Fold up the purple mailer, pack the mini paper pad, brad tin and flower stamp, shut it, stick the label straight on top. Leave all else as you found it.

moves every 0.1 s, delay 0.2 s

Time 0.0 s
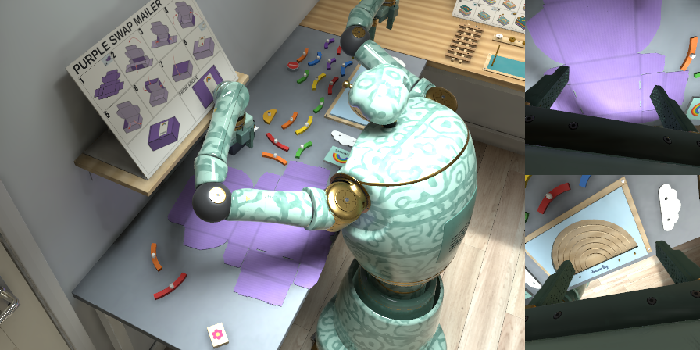C548 R603771656500600500567500574110e569735595 L478771508500600499567500574110e468735439

hold
R500499500 B497503500
B488510501
L501499498 B478520502
B470526503
R501497496 B469528503
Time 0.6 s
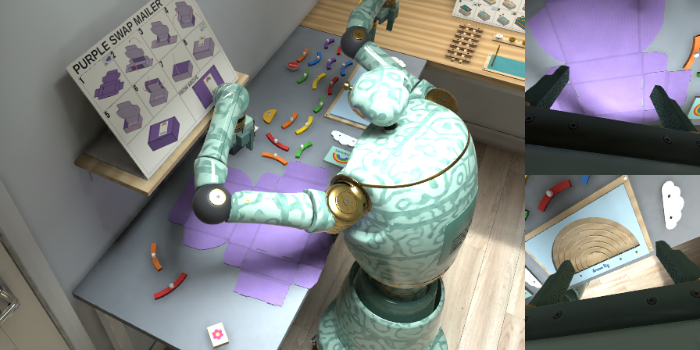C548 R603771654500600499567501574110e569735592 L478772507501600499567500574110e469735437

B473524502
B482516501
B492507501
B496507501
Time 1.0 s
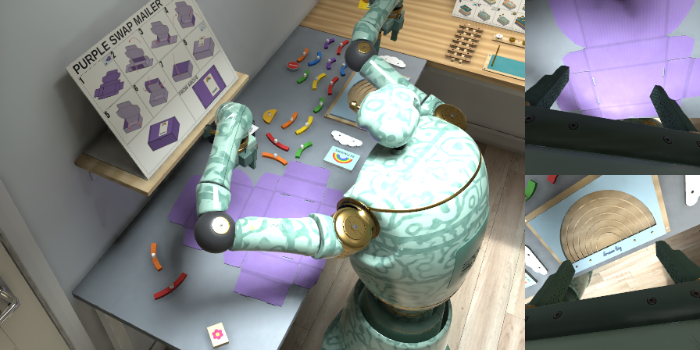C548 R604770635500600500567500575110e570735576 L480771486500600500566500575110e471735419

B493516501
B488527502
B484537503
B480543503
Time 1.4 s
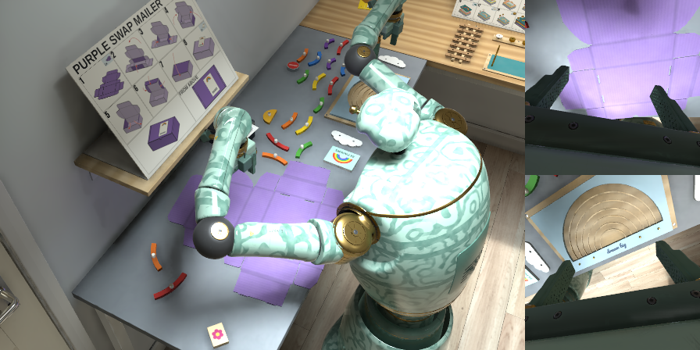C548 R603772633500600499566501575110e569735570 L480771483500600499566501575110e470735413

B479546503
B479546503
B480544503
B482539502
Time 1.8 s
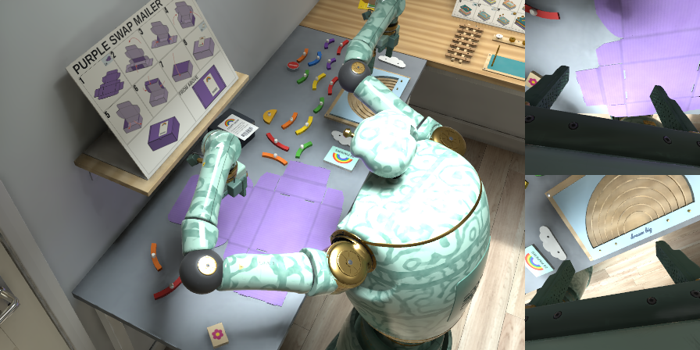C548 R595771611500600499566501575110e563735552 L473771460500600499565500576110e465735394

B486532502
B490522501
B495511501
hold
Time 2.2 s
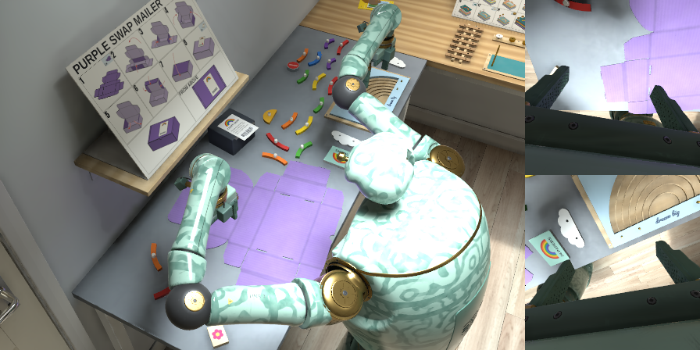C548 R589770594500600500565500576110e557735534 L468771443501600500565500576110e460735376

hold
hold
hold
hold
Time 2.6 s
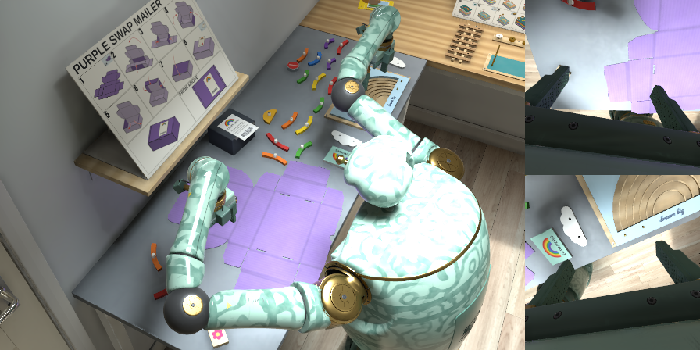C548 R588771593500600499565500576110e556735531 L468771442500600499565500576110e460735372

hold
hold
R501497499 L501497499
R501491499e502497500 L501491499e504487497
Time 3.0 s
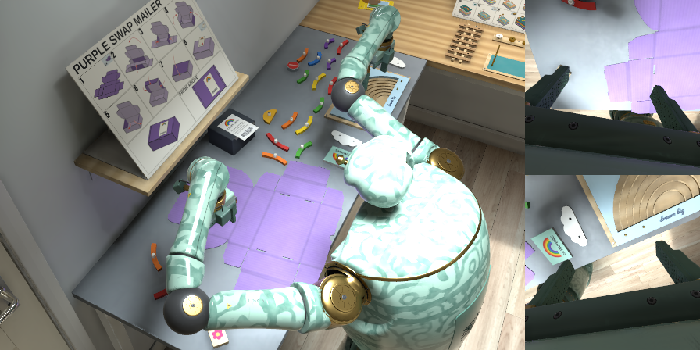C548 R588771593500600500565500576110e556735531 L468771442500600499565500576110e460735372

R502484499e505493500 L502484499e507477495
R502478498e507488499 L502478499501500501500e509471496
R502474498501500501500e509483498 L502474498e509470497
R501472499e510480498 L501472499e510468498
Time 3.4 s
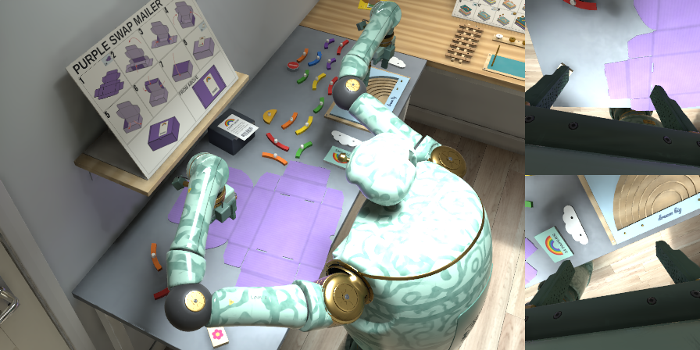C548 R588766593500600500565500576110e557733531 L468767441500600500565500576110e461730372

R501473500e510479498 L500473499e509469499
R501476500e509481498 L501475499e508472499
R500479500e508482498 L500479500e507475499
R500480500e508483498 L500480500e506476500
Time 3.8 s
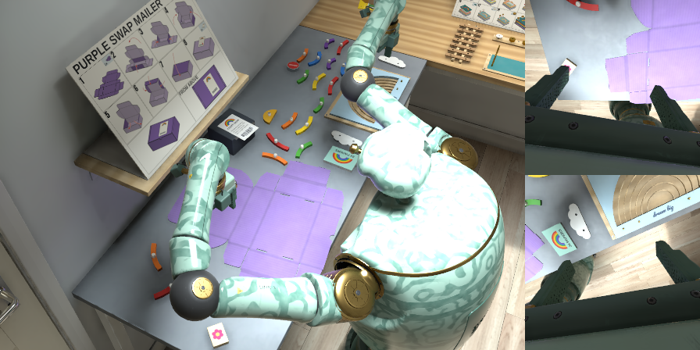C548 R589754592499600500565500576110e561725530 L468755441500600500565500576110e465717370

R500479499e508482498 L500479500e506476500
R500477499e509480498 L501476500e507473500
R500477499e509480499 L501477499e507473500
R500477500500500500500e509480499 L500477499e507474500
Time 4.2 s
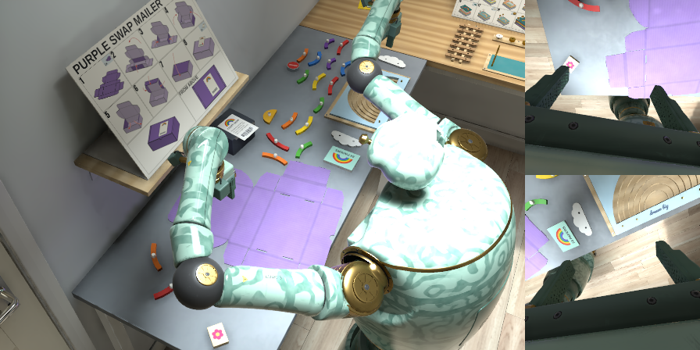C548 R589745592499600500565500576110e564717529 L468746441500600500565500576110e468706370

R500479500e508482499 L499480500e506476500
R500479500e508483500 L500479500500500500500e506476501
R500481500500500500500e508484500 L500480500e505477501
R500483500e507485500 L500482500e504478501
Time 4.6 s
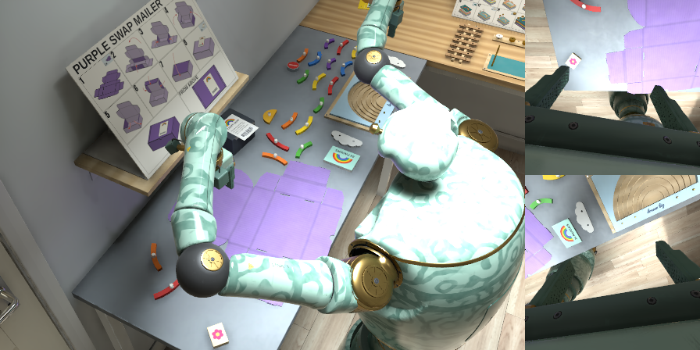C548 R588737593499600500565500576110e568709528 L468738441500600500565500576110e471695370

R500486500500500500500e506488500 L500487500e503480501
R499493500 L500493500500500500500e503486501
L499498500e501496501
Le500501500
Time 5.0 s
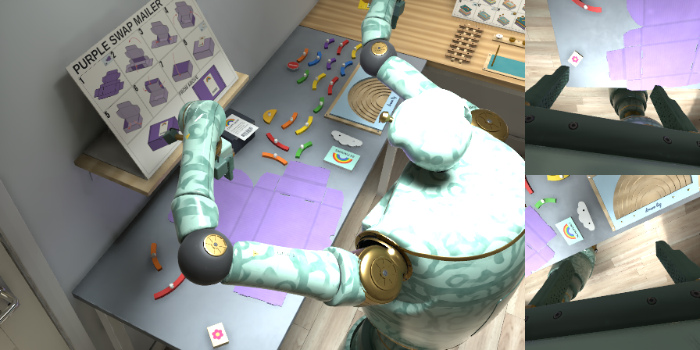C548 R588730593499600500565500576110e571702528 L468731441500600500565500576110e473686370

R500498500500500500500 L500498500500500500500
hold
hold
R501499500
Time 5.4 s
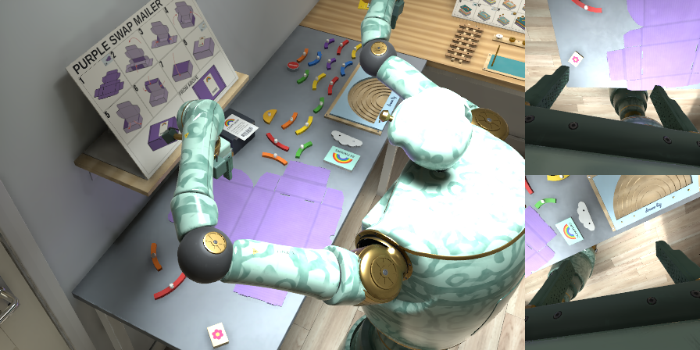C548 R588730593500600500565500576110e571702528 L468730442500600499565500576110e473685370

R502499501500500499500
R504499502501501497500
R507499503503501495500
R510499504504501493500
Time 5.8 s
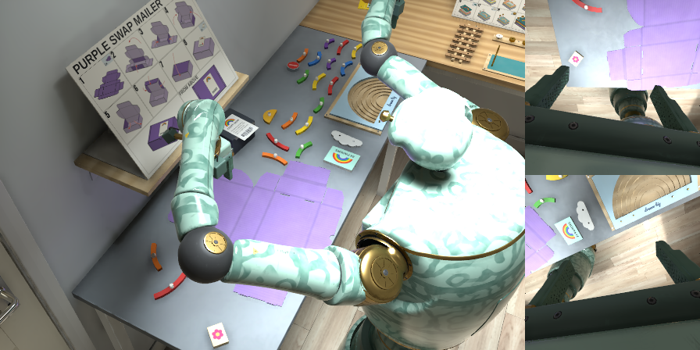C548 R589730593501600500565500576110e571702528 L468730442500600499565500576110e473685370

R512498505505501491500
R515497506506502489500
R516495508507502486500e498513500
R517493509509502484500e497515499
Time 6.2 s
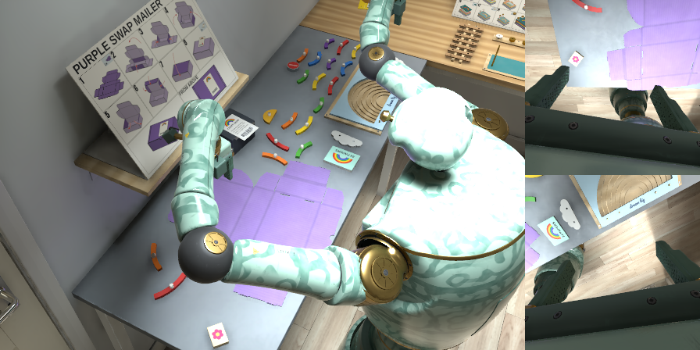C548 R593729595512599506566487574110e571706528 L468730442500600500565500576110e473685370

R516490510510501483500
R514487511512501481500
R512484512514500479500
R507480512515498477500
